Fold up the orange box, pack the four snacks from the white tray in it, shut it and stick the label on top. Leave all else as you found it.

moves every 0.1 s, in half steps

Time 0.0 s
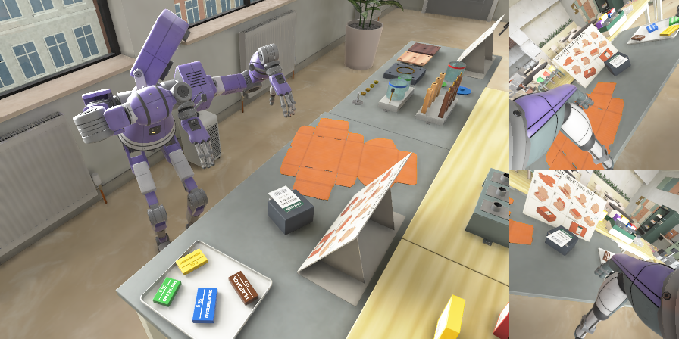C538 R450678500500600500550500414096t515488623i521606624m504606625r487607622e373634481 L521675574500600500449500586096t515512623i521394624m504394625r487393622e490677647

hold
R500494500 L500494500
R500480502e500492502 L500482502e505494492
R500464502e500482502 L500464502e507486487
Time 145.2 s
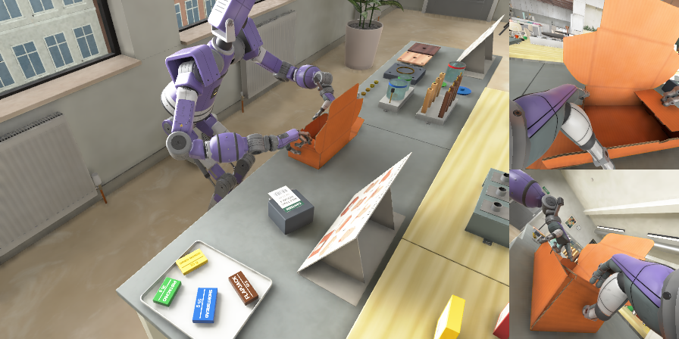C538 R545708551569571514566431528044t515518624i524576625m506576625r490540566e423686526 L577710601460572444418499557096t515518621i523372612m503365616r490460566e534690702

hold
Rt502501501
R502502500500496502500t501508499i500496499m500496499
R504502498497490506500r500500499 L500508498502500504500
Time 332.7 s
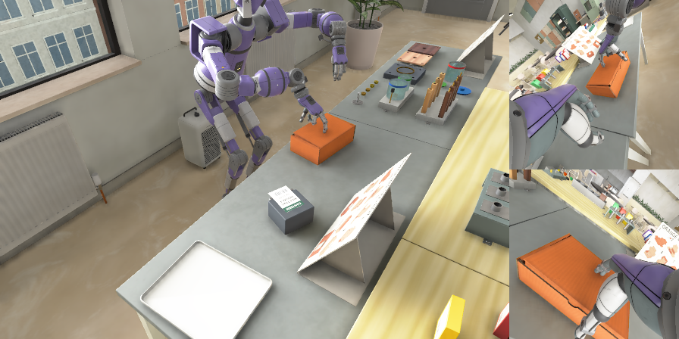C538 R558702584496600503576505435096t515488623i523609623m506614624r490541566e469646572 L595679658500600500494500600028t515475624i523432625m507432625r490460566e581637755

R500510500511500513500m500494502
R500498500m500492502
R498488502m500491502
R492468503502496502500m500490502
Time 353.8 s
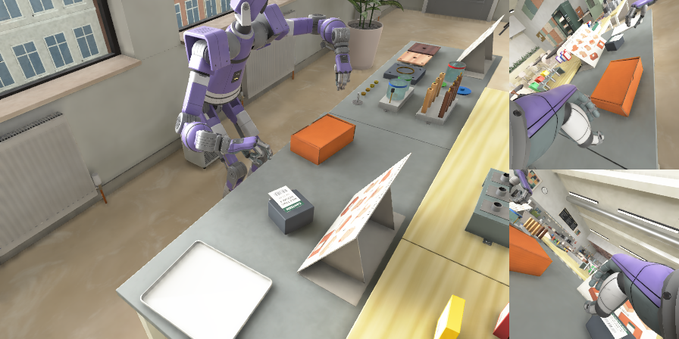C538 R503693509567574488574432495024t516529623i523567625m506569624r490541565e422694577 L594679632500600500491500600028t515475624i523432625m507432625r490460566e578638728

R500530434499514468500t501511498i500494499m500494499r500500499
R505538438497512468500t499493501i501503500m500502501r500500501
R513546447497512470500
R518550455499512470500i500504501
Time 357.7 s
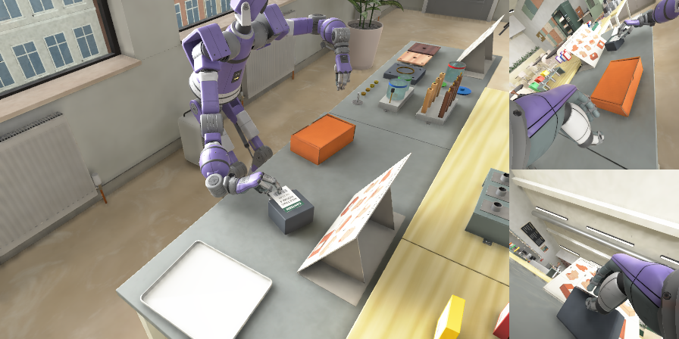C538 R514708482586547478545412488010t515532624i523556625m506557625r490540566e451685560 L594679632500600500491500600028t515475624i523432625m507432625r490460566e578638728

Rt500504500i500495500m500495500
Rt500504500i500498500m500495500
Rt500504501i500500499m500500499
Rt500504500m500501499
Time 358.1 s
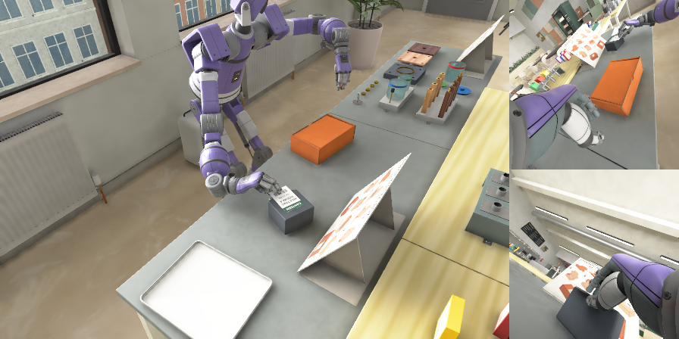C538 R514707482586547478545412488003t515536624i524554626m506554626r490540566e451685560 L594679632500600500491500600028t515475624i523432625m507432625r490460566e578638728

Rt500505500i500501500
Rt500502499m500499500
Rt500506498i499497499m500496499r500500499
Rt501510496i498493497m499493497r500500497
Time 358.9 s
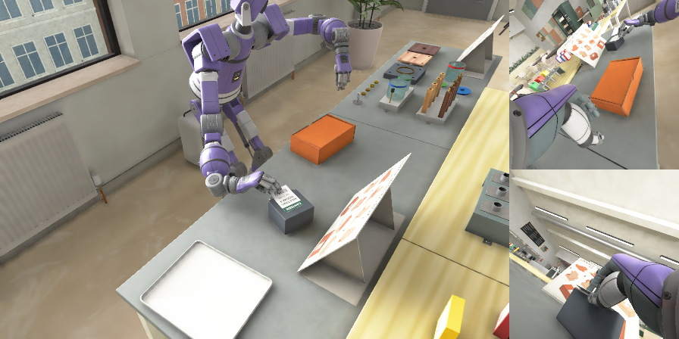C538 R514707483586547478545412488000t514541623i523554625m506554625r490541562e450686561 L594679632500600500491500600028t515475624i523432625m507432625r490460566e578638729

R486486521r500500497
R486480521r500501497
R488478519
R490476517
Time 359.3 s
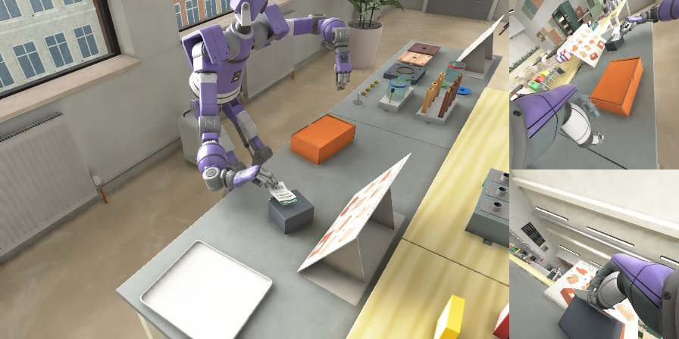C538 R511703487585547478546412488000t515542623i523553625m506553624r490541558e446692568 L594679632500600500491500600028t515475624i523432625m507432625r490460566e578638728

R491474515r500501498
R491474515
R491474515
R491470515
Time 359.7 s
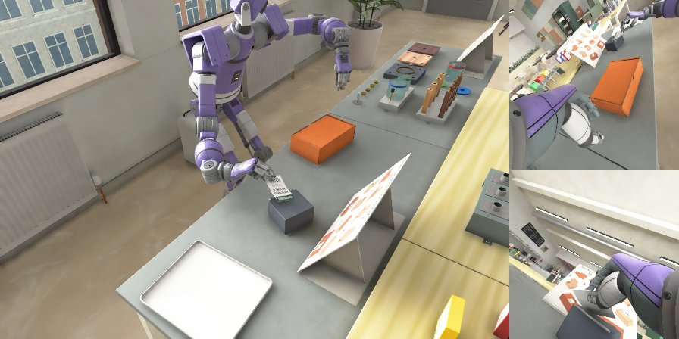C538 R509697491585547478546412488000t515542623i523553625m506553624r490542556e443695572 L594679632500600500491500600028t515475624i523432625m507432625r490460566e578638728

R493462515
R493450513t501510497r500501499
R493442513
R491440513
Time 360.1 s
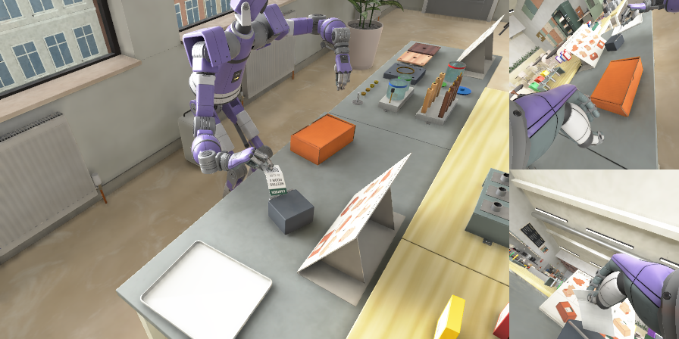C538 R507687494585547478546412488000t515542624i523553625m506553624r490543556e439696574 L594679632500600500491500600028t515475624i523432625m507432625r490460566e578638728

R493442511
R495452510
R497468506
R498484502
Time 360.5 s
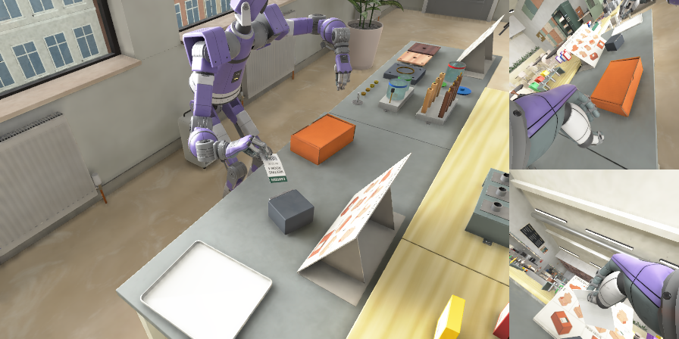C538 R506677496585547478546412488000t515542624i523553625m506553624r490543555e436695574 L594679632500600500491500600028t515475624i523432625m507432625r490460566e578638728

hold
hold
Rt500509496
R504500502 L500500498t500504500i500497500m500496500
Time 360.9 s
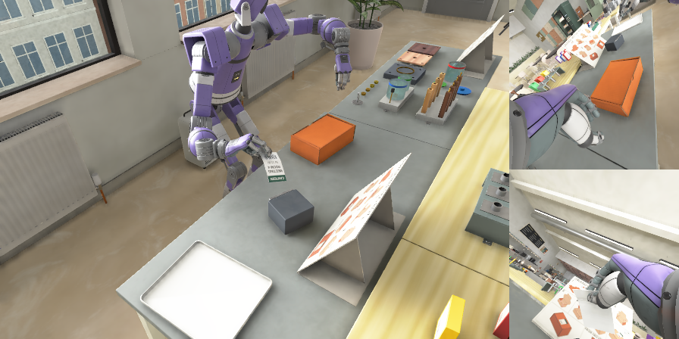C538 R506676496586547478545412488000t515542624i523553625m506553624r490543555e436695574 L594679632500600500491500600028t515475624i523432625m507432625r490460566e578638728

R513498515502500500500 L497500484494504501500t500509500i500491500m500491500
R523496530504498498500 L497500464488508501500t500514500i500486500m500486500
R542494550506496499500e498516526 L495500437480512502500t500517500i500483500m500483500
R557492565510496499500 L493498417474516502500t500518500i500482500m500482500
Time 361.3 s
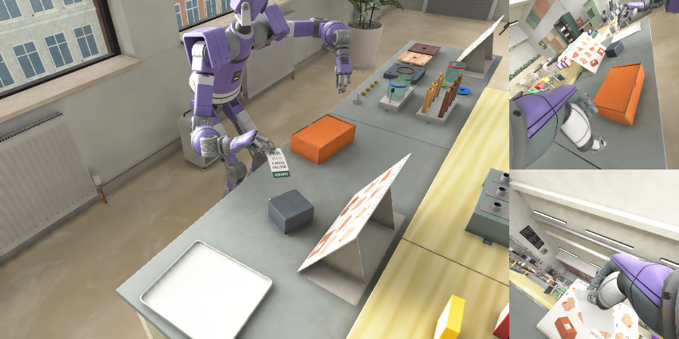C538 R511675502586547481545412487000t515541623i523553625m506552624r490543555e436697577 L593679624499600492496508600054t515488624i523418625m507418625r490460566e580643724

R564490576512496497500 L490498407470518503500t500517500i500484500m500483500
R563490578510494497500 L490498405468518503500i500489500
R561492580510494497500 L492500407468518503500t500506500
R561494584512494497500 L492504403468518501500
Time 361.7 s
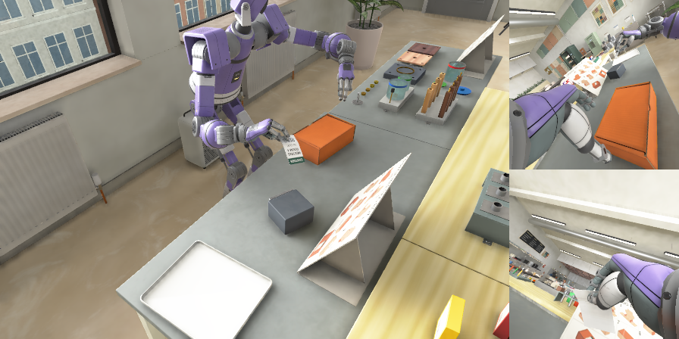C538 R525673519587547488544412481000t515541623i523553625m506552624r490543555e438702585 L591679603493595469509531595088t515504624i523401625m507402625r490460566e583656711

R559498585512494497500 L492512405470518501500
R559500585510494497500 L490518407470518503500
R557500585510494497500e511512537 L491522417472516504500
R555500585512494497500e502508526 L494520433476512502500
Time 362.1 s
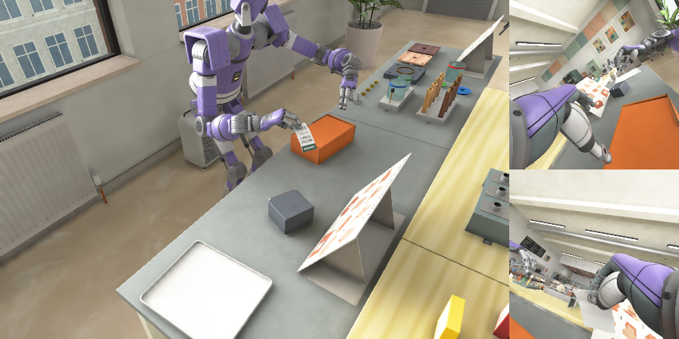C538 R538673538589546495544414475000t515541623i523553625m506552624r490543555e441705594 L589682583486586451520551584089t515505625i523401625m507401625r490460566e581668694

R557500587512494499500e496504520 L498514458484508501500
R559500587512494499500e501504516 L498508480492504499500
R557500585510494497500e507504515 L501502494
R555502585510494497500e511506515
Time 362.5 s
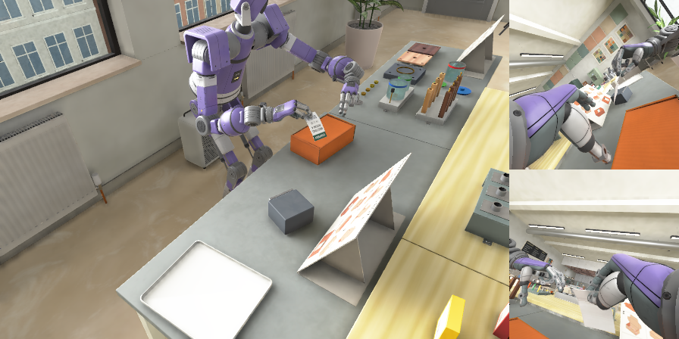C538 R550673557589545503544415469000t515541623i523553625m506552624r490543555e442706598 L588684576484582445523557579089t515505625i523401625m507401625r490460566e579672688

R559502581512494497500e521504514
R562506572512494497500e529502509
R566518552510496499500e531498495
R564528530508496499500e530496481
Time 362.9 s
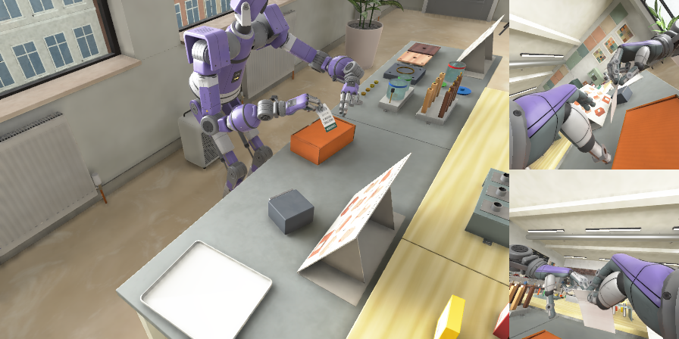C538 R564675573590543510543418464000t515541623i523553625m506552624r490543555e447706600 L589684576484582445523557579089t515505625i523401625m507401625r490460566e579672688

R545536514506496499500e516496479
R523540508t499509497i499493497m500496498e497496484
R501540510502500500500e483498490
R489538513
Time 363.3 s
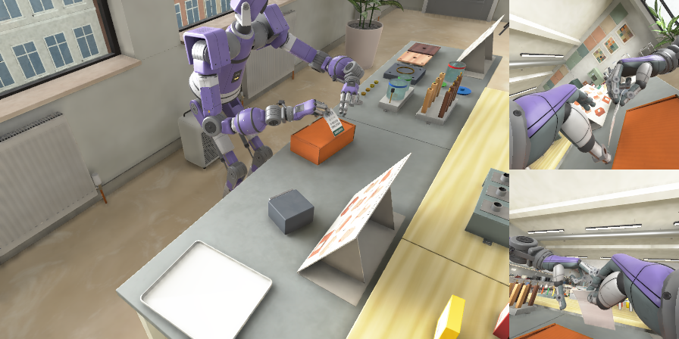C538 R570682575590542512543418462000t514541623i523552624m506552624r490543555e448706596 L589684576484582445523557579089t515505625i523401625m507401625r490460566e579672688

R482536519
R480536520
R478534522
R480534520
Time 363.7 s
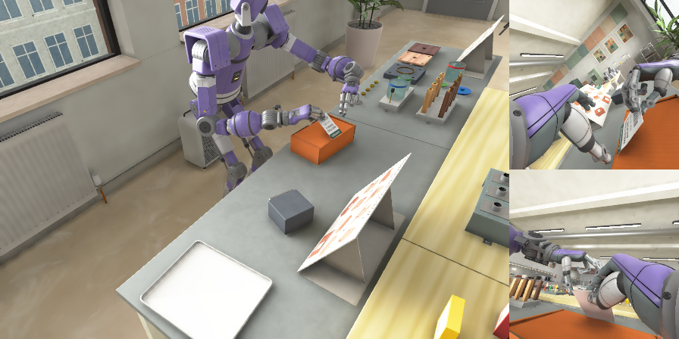C538 R565691580590542512543419461000t514541623i523552624m506553624r490543555e441706597 L589684576484582445523557579089t515505625i523401625m507401625r490460566e579672688

R482534519
R482536519
R487528513
R491518507
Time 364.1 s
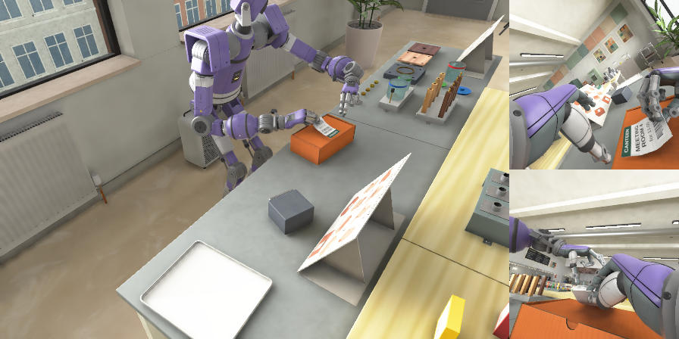C538 R562698584590542512543419461000t514541623i523552624m506553624r490543555e435705596 L588684576484582445523557579089t515505625i523401625m507401625r490460566e579672688

R496510504
R500504502
hold
hold
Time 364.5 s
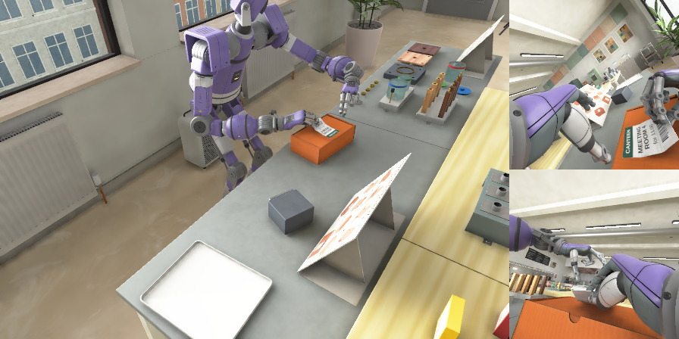C538 R561699584590542513543419461000t514541623i523552624m506553624r490543555e435705596 L589684576484582445523557579089t515505625i523401625m507401625r490460566e579672688

hold
hold
L500498502
hold
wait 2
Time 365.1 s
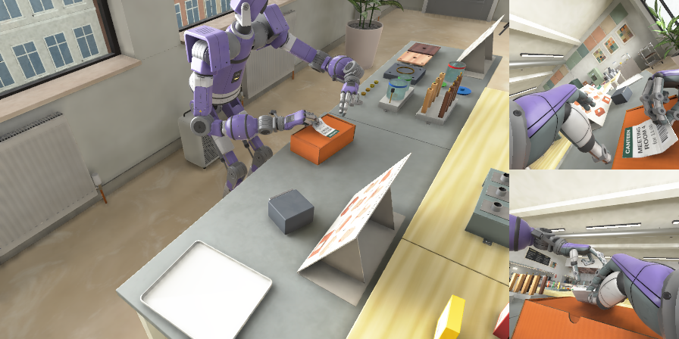C538 R561699584590542513544419461000t514541623i523552624m506553624r490543555e435705596 L588683577484582445523557579089t515505625i523401625m507401625r490460566e579672688

L489504491
R500500502500502500500t501509497m500495497 L478510480
R502500504500506500500 L463516465
R501500506500506500500 L452522454e493510469
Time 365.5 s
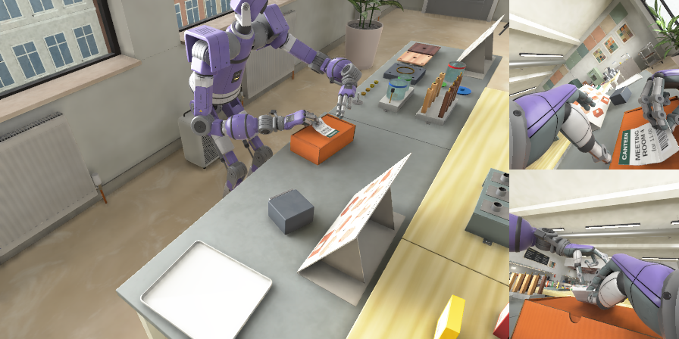C538 R561699584590542512543419461000t514541623i523552624m506553624r490543555e435706599 L585685574484582445523557579089t515505625i523401625m507401625r490460566e578674686

R501498506500508500500 L452528454e491512469
R502500504500508500500 L459530462e488516473
R503500506500508500500 L474526476e490514481
R504500504498506500500 L487518487
